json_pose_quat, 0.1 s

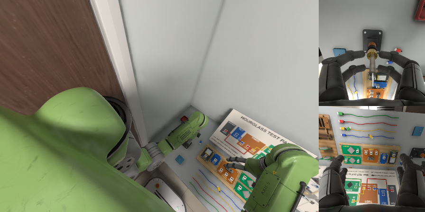R 417 -190 235, 0 0 -100, 0 100 0, 126, tips 18 -74 147, 18 74 147, -18 74 147, -18 -74 147. L 474 106 83, 0 0 -100, 100 -6 0, 27, tips 18 21 131, 18 -22 131, -18 -21 131, -18 21 131. Base. Camera 90 51 840, 48 43 -77, 66 -75 0
{"right": {"position": [0.417, -0.190, 0.235], "rotation": [0.001, 0.000, -1.000, 0.000], "gripper": 0.126, "thumb": [0.018, -0.074, 0.147], "index": [0.018, 0.074, 0.147], "middle": [-0.018, 0.074, 0.147], "ring": [-0.018, -0.074, 0.147]}, "left": {"position": [0.474, 0.106, 0.083], "rotation": [0.000, -0.728, -0.685, 0.001], "gripper": 0.027, "thumb": [0.018, 0.021, 0.131], "index": [0.018, -0.022, 0.131], "middle": [-0.018, -0.021, 0.131], "ring": [-0.018, 0.021, 0.131]}, "base": [0.000, 0.000, 0.000]}

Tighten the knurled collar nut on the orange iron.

{"right": {"position": [0.416, -0.190, 0.235], "rotation": [0.001, 0.000, -1.000, 0.001]}, "left": {"position": [0.482, 0.108, 0.084], "rotation": [0.000, -0.530, -0.848, 0.001], "thumb": [0.018, 0.022, 0.130]}}
